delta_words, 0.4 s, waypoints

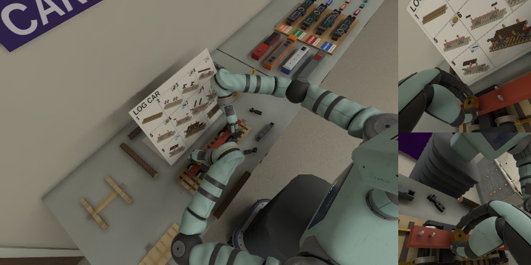R 100 772 459, 1 100 -6, 25 -6 -97, 21, tips 13 22 104, 20 55 105, 5 56 105. L -31 773 307, -6 100 3, 94 7 -34, 18, tips 13 -24 104, 20 -55 105, 5 -54 105. Base. Camera 1711, -4 87 49, 100 4 0

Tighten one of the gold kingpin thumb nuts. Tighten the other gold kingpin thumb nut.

R left 1 down 3 cw 30 close 17t500509499i499496499m500497499 L left 1 down 1 cw 22 tipleft 1 close 15t501485496i499508498m500508497 B500500500
